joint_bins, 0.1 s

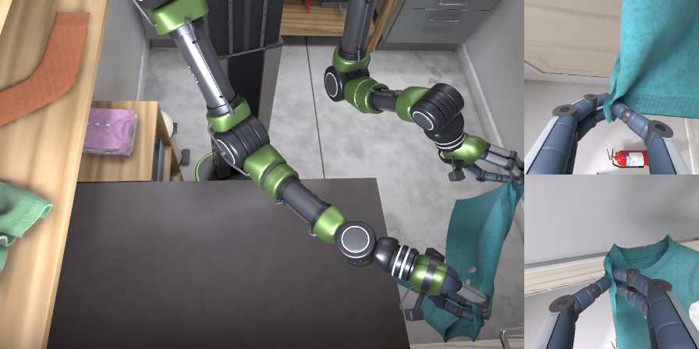R joints -22 32 75 106 -19 80, 790 143 540, 72 63 -31, -24 -20 -95, 1, tips 0 -8 143, 12 9 145, -12 9 145. L joints 1 7 130 -28 -97 26, 591 371 540, 75 65 -7, -5 -5 -100, 0, tips 0 7 143, 12 -9 146, -12 -9 146. Torso joints 831. Base. Camera 688 -274 1186, -37 20 -91, 33 94 7

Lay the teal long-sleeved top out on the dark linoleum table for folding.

128 128 127 130 128 126 0 128 128 128 128 128 128 128 128 128 128 127 128 128 129 128 0 128 128 128 128 128 128 128 128 128 122 128 128 128
